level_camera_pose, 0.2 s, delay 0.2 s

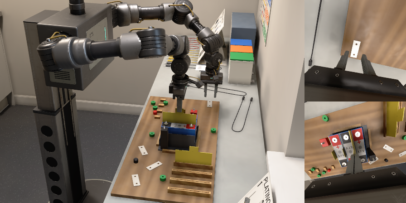R 111 821 1449, 0 100 0, -18 0 -98, 0. L 298 937 1801, 0 100 0, -99 0 15, 39. Base. Camera 1009, 0 48 88, 100 1 0
R528705612500600500482500402000 L574734700500600500401500515039 B500500500

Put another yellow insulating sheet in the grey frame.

R528718612500600500481500402000
